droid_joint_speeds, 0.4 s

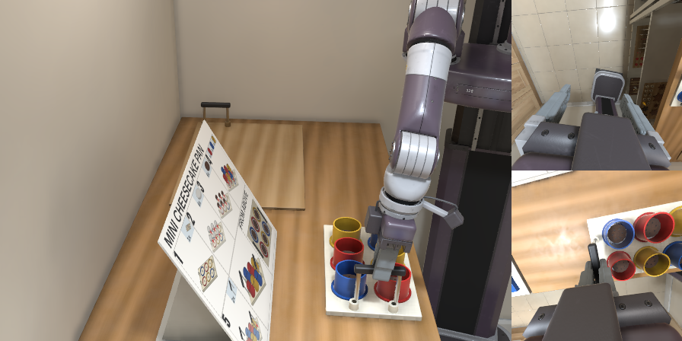R joints -1 62 22 49 -10 45 84, 593 -203 962, 3 -12 -99, -97 -24 0, 13. L joints 4 28 13 106 0 33 -4, 442 213 1093, 0 0 -100, 0 -100 0, 94. Torso joints 866. Base. Camera 1437 -150 1594, -84 -28 -47, -32 95 0

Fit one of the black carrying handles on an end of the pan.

[0.01, 0.01, 0.00, 0.00, 0.00, -0.01, -0.01, 0.91, 0.00, 0.00, 0.00, 0.00, 0.00, 0.00, 0.00, 0.00, 0.000, 0.000, 0.000, 0.000]
